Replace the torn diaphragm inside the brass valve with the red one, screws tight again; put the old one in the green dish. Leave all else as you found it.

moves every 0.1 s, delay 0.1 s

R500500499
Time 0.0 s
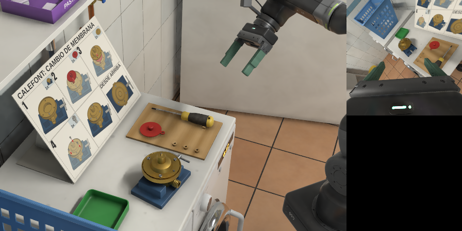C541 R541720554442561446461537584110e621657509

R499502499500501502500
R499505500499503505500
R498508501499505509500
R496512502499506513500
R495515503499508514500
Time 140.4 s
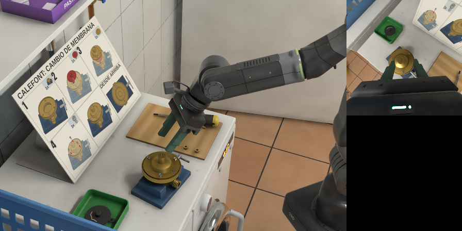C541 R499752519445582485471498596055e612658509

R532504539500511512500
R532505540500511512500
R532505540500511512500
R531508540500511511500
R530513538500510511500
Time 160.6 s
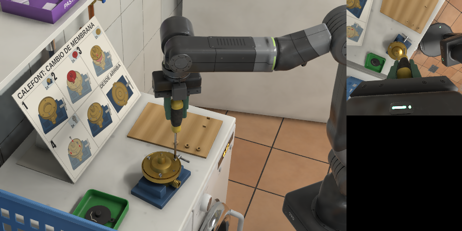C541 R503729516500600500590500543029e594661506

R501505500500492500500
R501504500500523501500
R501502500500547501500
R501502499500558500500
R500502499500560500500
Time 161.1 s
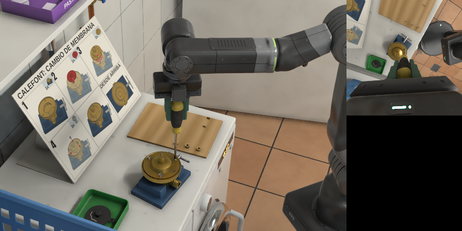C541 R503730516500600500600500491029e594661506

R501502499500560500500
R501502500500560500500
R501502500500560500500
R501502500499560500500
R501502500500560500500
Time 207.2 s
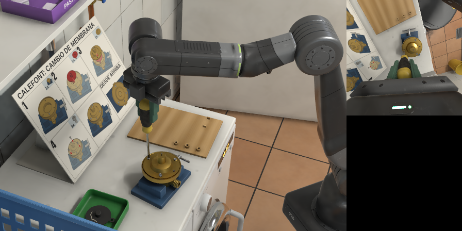C541 R485730516500600501563500422029e577667505

R501502499499560500500
R501502499500560500500
R501502499500560500500
R501502499499560501500
R501502500499561501500
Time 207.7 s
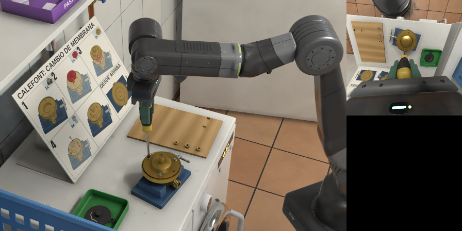C541 R485730516500600501458501409029e577667505

R500502499499561500500
R500502499500560500500
R501502499500560500500
R501502500500560501500
R501502500499560501500
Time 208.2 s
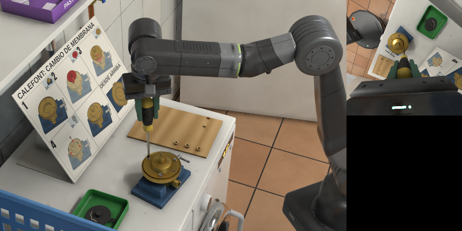C541 R485730516500600500400500500029e577667505

R501502500500560500500
R501502499500560500500
R501502499500560500500
R501502499500556500500
R501502500500536500500
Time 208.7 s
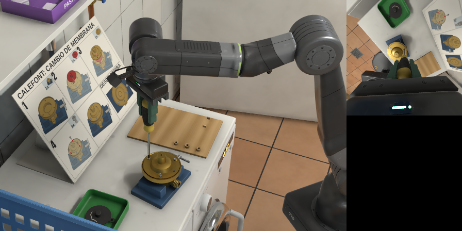C541 R485730516500600500464500593029e577667505

hold
hold
R501501499500501500500
hold
hold
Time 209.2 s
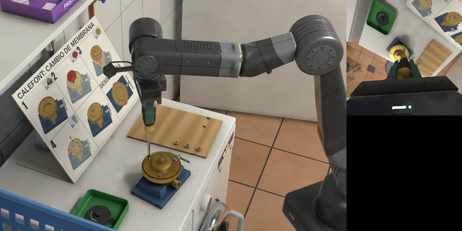C541 R485730516500600500475500597029e577667505

R501498500
R501495500499497500500
R501494499500480500500
R501497499500462500500
R501499499500454500500
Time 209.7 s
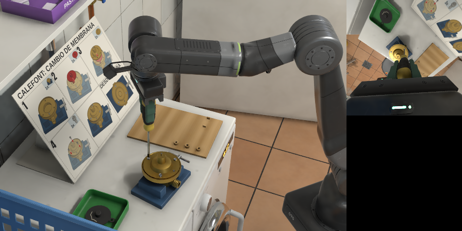C541 R485729516500600500448500585029e577667505

R501499500500453500500
R502499500500453500500
R502499500499453500500
R502499500499453500500
R502499500500453500500
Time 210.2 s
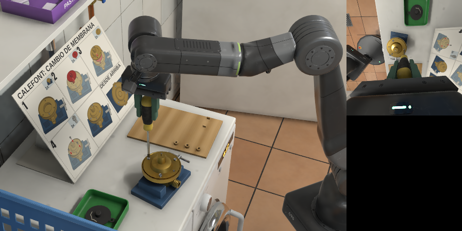C541 R485729516500600499401500513029e577667506

R502499499500452500500
R501499499500456500500
R501502500500473500500
R502505500500494500500
R502504500500521500500
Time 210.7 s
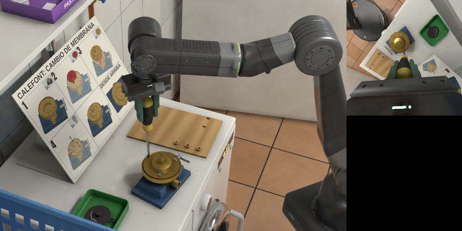C541 R485730516500600500410501456029e577667505

R501502499500543500500
R501502499500552500500
R501502500500554500500
R501502500499555501500
R501502500500551500500
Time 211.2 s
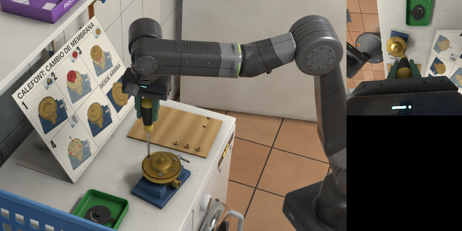C541 R485730516500600500410500544029e577667505

R501502499500532500500
hold
hold
hold
R501497500
R501493499499497500500
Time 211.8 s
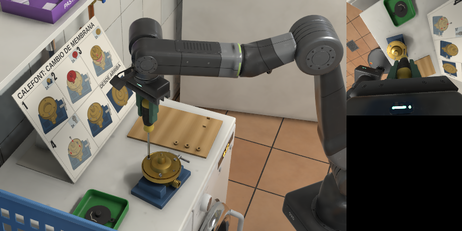C541 R485730516500600500426500567029e577667505

R501489499499478500500
R501488498500456501500
R500493497500446500500
R499497495500445500500
R499499494500445500500
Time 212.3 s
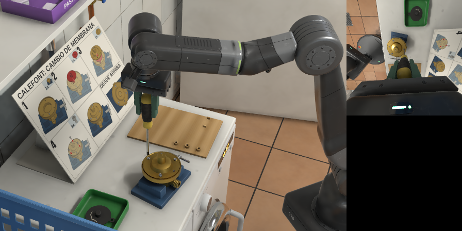C541 R484727515500600500400500508029e576667505

R499499493500445500500
R500499491500445500500
R500499490500445500500
R501499490500445500500
R502499490500445500500
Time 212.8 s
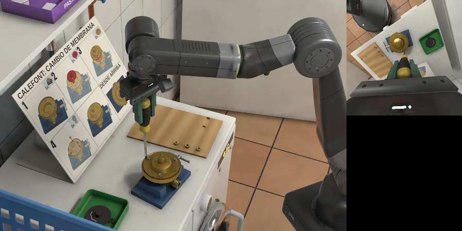C541 R483727511500600500443500418029e576668503

R504499489500444500500
R505499489500444500500
R506499490500445500500
R507499490500445500500
R508499491500445500500
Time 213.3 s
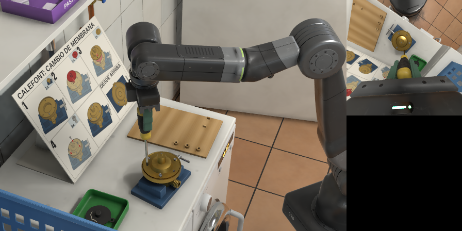C541 R485727505500600500542500409029e578667502

R509499492500445500500
R510498493500445500500
R510498494500445500500
R509499496500445500500
R508499497500444500500
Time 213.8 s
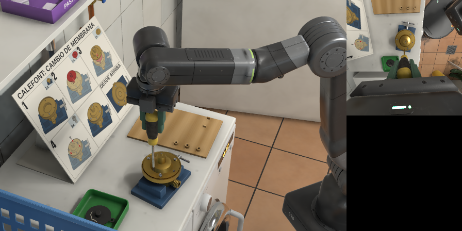C541 R490727501500600500600500502029e583665501

R508499498500444500500
R507499499500445500500
R506499500500445500500
R505500500500445500500
R503502499500445500500
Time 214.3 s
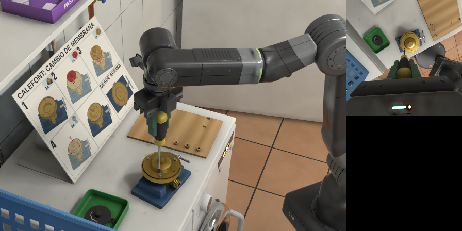C541 R493727501500600500557500582029e586664501

R502504499500448500500
R501503500500468500500
R501500500499489500500
hold
R501499500500500500500
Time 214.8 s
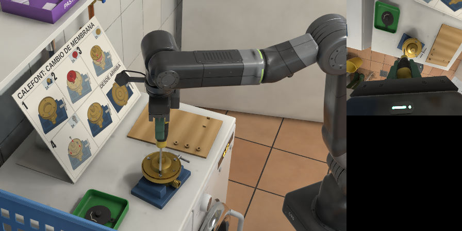C541 R493728500500600500501500600029e586664501

hold
R501503501
R502506502500504500500
R502504501500523500500
R501502500500544500500
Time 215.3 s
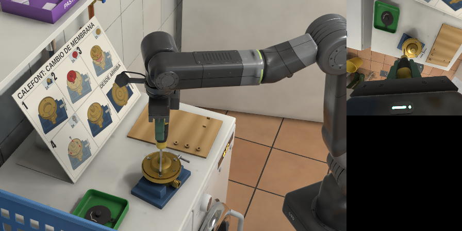C541 R493729501500600500507500600029e586663502

R501502499500554499500
R501503499500556500500
R501502499500556500500
R501502499500556500500
R501502499500556500500
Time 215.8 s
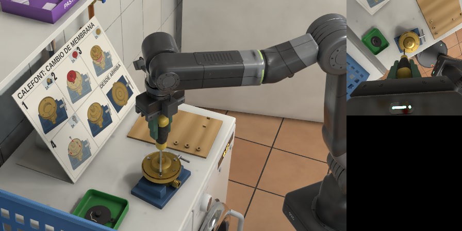C541 R493730501500600500588500547029e586664501

R501502500500556500500
R501502500499556500500
R501502500499557500500
R501502499500557500500
R501502499500556500500
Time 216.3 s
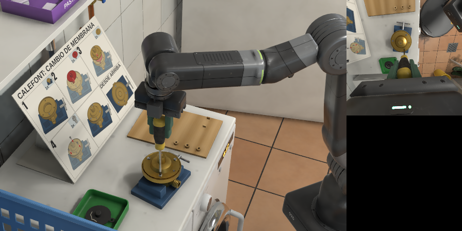C541 R493730501500600500584500446029e586664501

R501502499500556500500
R501502500499556500500
R500502500499556500500
R500502500500556500500
R501502499500556500500
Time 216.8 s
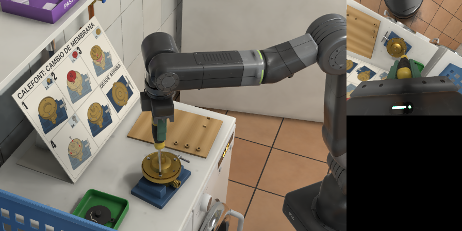C541 R493730501500600500496500400029e585664501

R501502499500556500500
R501502500500556500500
R501502500500556500500
R501502500500557500500
R501502500500557500500
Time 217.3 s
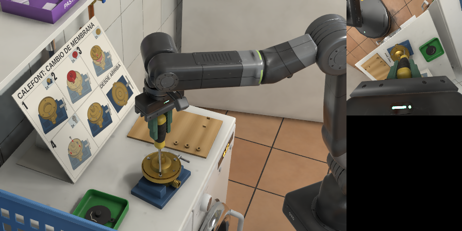C541 R493730501500600500411500454029e585664501

R501502500500556500500
R501502500500556500500
R501502500500556500500
R501502500500556500500
R501502500500556500500
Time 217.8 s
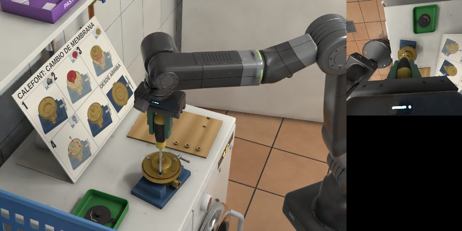C541 R493730501500600500416500555029e585664501

R501502500500552500500
R501502500500533500500
R501502500500512500500
hold
hold
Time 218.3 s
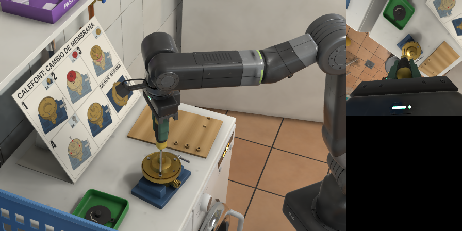C541 R493730501500600500463500593029e585664501

R501498499
R501495499500496500500
R501495499500476500500
R501497500500453500500
R501498500500443500500
R502499500500441500500
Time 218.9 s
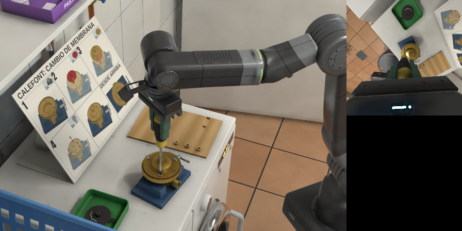C541 R493729500500600500424500565029e585664501

R502499500500441500500
R501499500500441500500
R501499500500441500500
R502499500500441500500
R502499500500441500500
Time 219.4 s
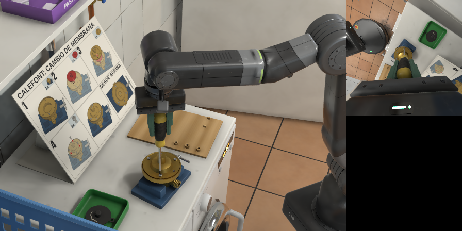C541 R493728500500600500408500461029e586664501

R501499500500440500500
R501499500500440499500
R502499500500441499500
R501499500500441500500
R501499501500441500500
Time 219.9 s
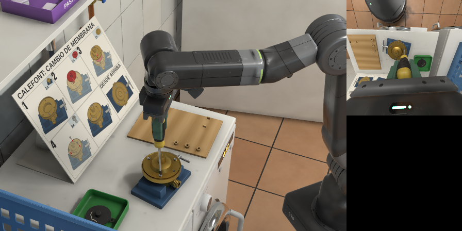C541 R493728500501600500496500400029e585664501

R501499501500441500500
R501499500500441500500
R501499500500440500500
R501499500500440500500
R501499500500441500500
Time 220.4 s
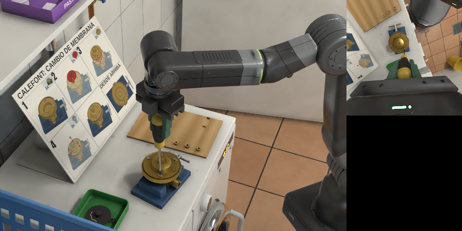C541 R493728501500600501593500463029e585664501

R501499500500441500500
R501499500500441500500
R501500500499445500500
R501503500499465500500
R501505500500492501500
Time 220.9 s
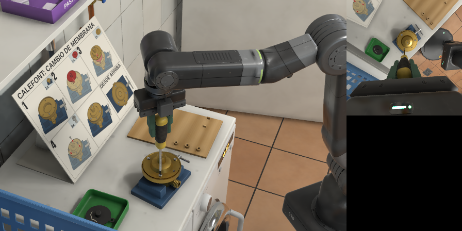C541 R493729501500600500585500553029e585664501

R502504500500523501500
R501502500500547500500
R501502500500558500500
R501502499500560500500
R501502499500560500500
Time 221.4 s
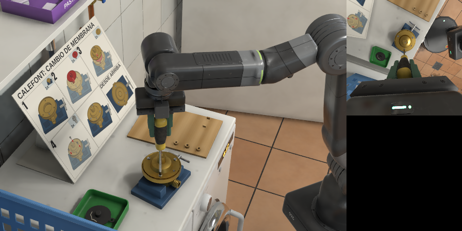C541 R493730501500600500600500491029e586664501

R501502499499560500500
R501502500499560500500
R501502499500560500500
R500502499500561500500
R501502500500561500500
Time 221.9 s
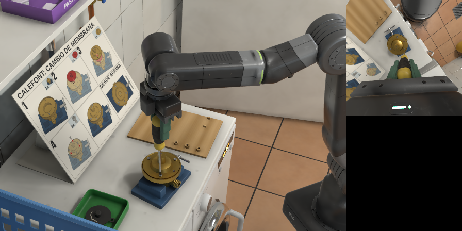C541 R493730501500600501535501406029e585664501

R501502500499560501500
R501502500500560501500
R500502500500560500500
R500502500500560500500
R501502500500560500500
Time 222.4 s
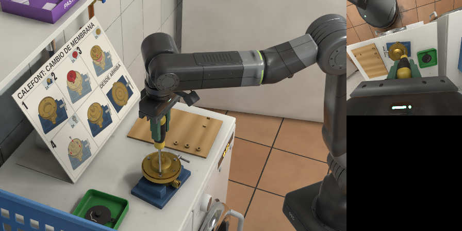C541 R493730501501600500423500436029e585664501

R501502500500561501500
R501502500500561501500
R501502500500560500500
R501502500500560500500
R501502500500560500500
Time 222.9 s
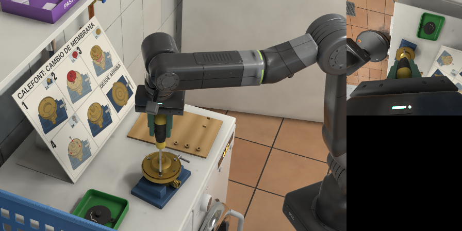C541 R493730501500600500409500542029e586664501

R501502500500560500500
R501502500500556500500
R501502500500536500500
hold
hold
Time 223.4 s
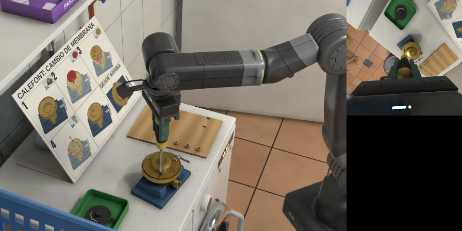C541 R493730501499600500462500593029e586664501

hold
R500498499
R500495499500497500500
R501495499500476500500
R502497500500453500500
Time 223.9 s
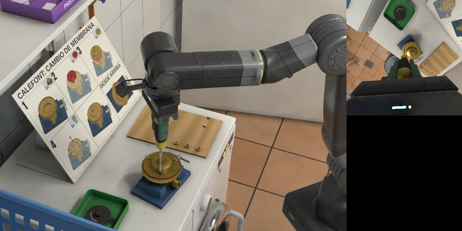C541 R493729500500600500449500586029e586664501

R501498500500443500500
R501499500500441500500
R502499500500441500500
R502499500500441500500
R502499500500441500500
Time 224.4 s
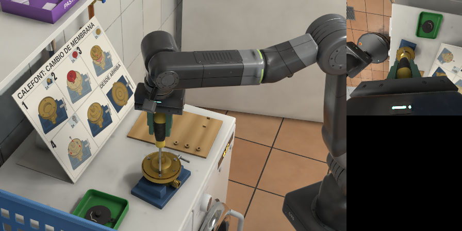C541 R493729500500600500400500493029e586664501

R501499500500440499500
R501499500500440500500
R501500500500441500500
R502499501500441500500
R502499501500441500500
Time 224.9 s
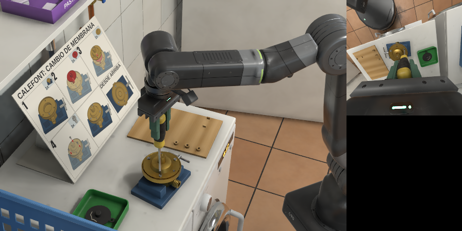C541 R493729500500600500463500407029e585664501

R501499500500441500500
R501499500500441500500
R501499500500440500500
R501499501500440500500
R501499500500441500500
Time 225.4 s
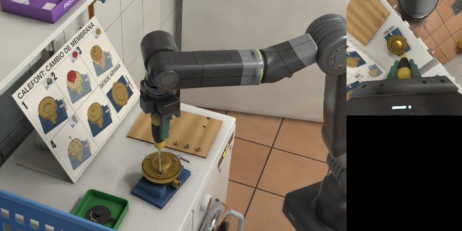C541 R493729501500600500568500427029e585664501

R501499500500441500500
R501499500500441500500
R501499500500441501500
R501499500500441501500
R501499500500445500500
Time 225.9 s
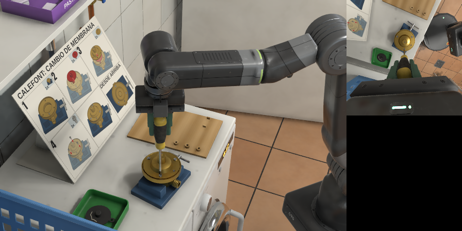C541 R493729501500600500596500529029e586664501

R501503500500465500500
R501506500500492500500
R502503500500523500500
R501503500500547500500
R501502500500558500500
